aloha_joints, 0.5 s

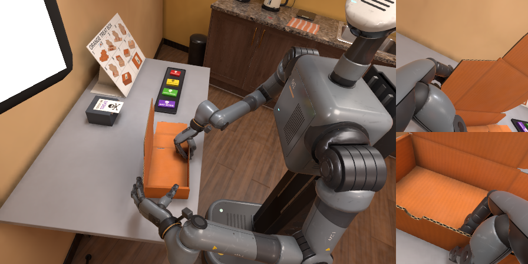R joints -2 34 -41 123 18 -63 54, 421 -58 22, -20 38 -90, 98 11 -17, 0, tips 17 26 122, 23 39 120, 6 41 120, -12 43 117. L joints -11 16 6 117 82 -60 19, 495 161 147, 1 -96 -27, -100 -1 0, 96, tips 17 13 122, 29 -106 123, 6 -107 124, -18 -107 121. Torso joints 713. Base. Camera 417 525 804, -4 -69 -73, -99 -7 12
[-0.186, 0.287, 0.110, 2.042, 1.431, -1.041, 0.339, 1.00, 0.017, 0.013, 0.122, 0.029, -0.106, 0.123, 0.006, -0.107, 0.124, -0.018, -0.107, 0.121, -0.030, 0.600, -0.716, 2.153, 0.321, -1.102, 0.949, 0.00, 0.017, 0.026, 0.122, 0.023, 0.039, 0.120, 0.006, 0.041, 0.120, -0.012, 0.043, 0.117, 0.713, 0.000, 0.000, 0.000]

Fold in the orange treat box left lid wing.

[-0.413, 0.239, -0.036, 2.262, 1.259, -0.876, 0.407, 1.00, 0.017, 0.013, 0.122, 0.029, -0.106, 0.123, 0.006, -0.106, 0.125, -0.018, -0.106, 0.121, -0.034, 0.589, -0.729, 2.106, 0.312, -1.070, 0.943, 0.00, 0.021, 0.060, 0.109, 0.022, 0.027, 0.113, 0.006, 0.038, 0.119, -0.013, 0.044, 0.118, 0.713, 0.000, 0.000, 0.001]
